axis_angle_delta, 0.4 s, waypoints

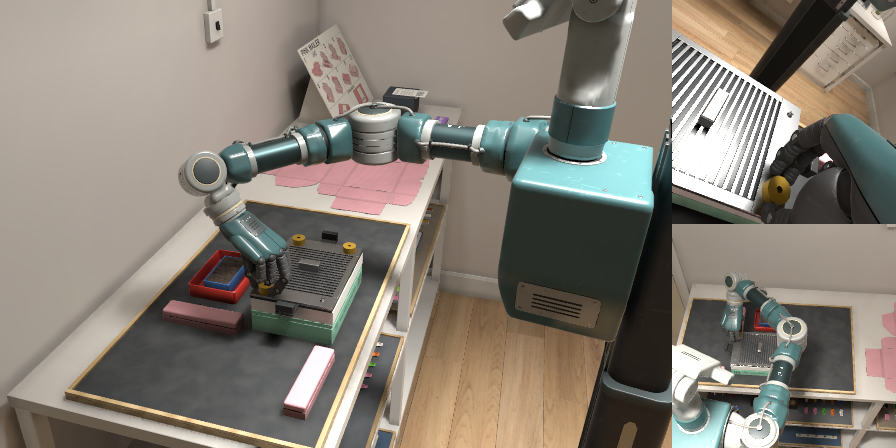R 507 38 110, 0 -1 -100, -100 0 0, 24, tips 15 24 124, 24 64 125, 6 62 125, -10 40 66, -22 39 59. Base. Camera 20 855 743, 35 -81 -48, -91 -41 2

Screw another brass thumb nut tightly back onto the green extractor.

position: 0.0 0.1 0.1; rotation: -0.01 -0.01 -1.00 25.9; gripper: 2.1; thumb: 0.0 0.2 -0.1; index: 0.0 -0.5 0.0; middle: 0.0 -0.1 0.0; ring: 0.0 0.0 -0.1; little: 0.0 0.0 0.0
base: 0.0 0.0 0.0
